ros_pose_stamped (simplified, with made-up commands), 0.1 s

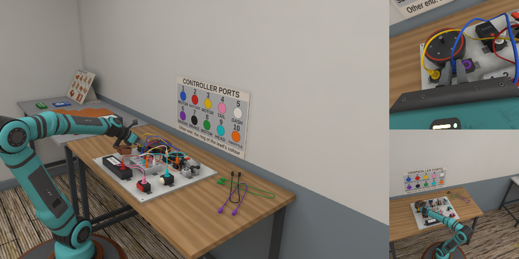R 538 31 80, 78 -23 -59, -29 -96 0, 12. Base. Camera -463 -1189 725, 72 61 -33, 66 -75 3
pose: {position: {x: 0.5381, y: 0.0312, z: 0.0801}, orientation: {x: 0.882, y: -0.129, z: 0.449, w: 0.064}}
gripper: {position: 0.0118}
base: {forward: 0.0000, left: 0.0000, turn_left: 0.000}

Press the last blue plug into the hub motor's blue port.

pose: {position: {x: 0.5372, y: 0.0312, z: 0.0751}, orientation: {x: 0.883, y: -0.129, z: 0.447, w: 0.064}}
gripper: {position: 0.0000}
base: {forward: -0.0001, left: 0.0000, turn_left: 0.000}
